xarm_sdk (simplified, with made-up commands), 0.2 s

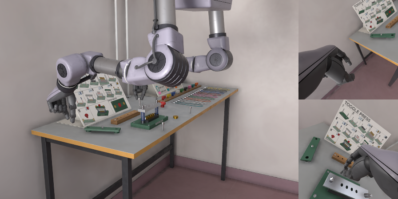R 391 -241 145, 1 9 -100, 100 -8 0, 2, tips 15 35 125, 21 59 126, 5 45 65, -12 42 58, -28 39 53. L 353 301 181, -4 -14 -99, -97 26 0, 15, tips 15 -25 124, 22 -67 126, 5 -44 74, -11 -40 66, -27 -38 59. Base. Camera -421 1088 496, 48 -85 -23, -87 -49 0
right.set_servo_cartesian([391.0, -241.4, 144.8, 179.8, -5.0, 85.3])
right.set_gripper_position(14)
right.move_thumb(15.5, 35.1, 124.6)
right.move_index(21.4, 58.7, 125.9)
right.move_middle(5.0, 44.8, 65.0)
right.move_ring(-11.6, 41.6, 57.7)
right.move_little(-27.6, 39.5, 52.7)
left.set_servo_cartesian([353.5, 300.5, 181.0, -180.0, -8.2, -104.9])
left.set_gripper_position(134)
left.move_thumb(15.2, -25.4, 124.1)
left.move_index(22.3, -67.3, 125.8)
left.move_middle(5.0, -43.7, 74.3)
left.move_ring(-11.3, -39.6, 65.8)
left.move_little(-27.1, -37.7, 59.0)
base.move(0.0, 0.0, 0.0)

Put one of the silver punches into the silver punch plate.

right.set_servo_cartesian([362.2, -257.2, 156.9, 179.8, -5.1, 80.2])
right.set_gripper_position(3)
right.move_thumb(17.3, 42.5, 122.5)
right.move_index(20.5, 51.1, 123.4)
right.move_middle(5.0, 44.8, 65.1)
right.move_ring(-11.4, 40.8, 58.3)
right.move_little(-27.3, 39.5, 52.6)
left.set_servo_cartesian([353.6, 300.5, 181.1, -179.9, -8.1, -104.8])
left.move_thumb(15.3, -25.7, 124.2)
left.move_index(22.7, -67.4, 125.8)
left.move_middle(5.0, -43.7, 74.4)
left.move_ring(-11.4, -39.6, 65.9)
left.move_little(-27.1, -37.7, 59.1)
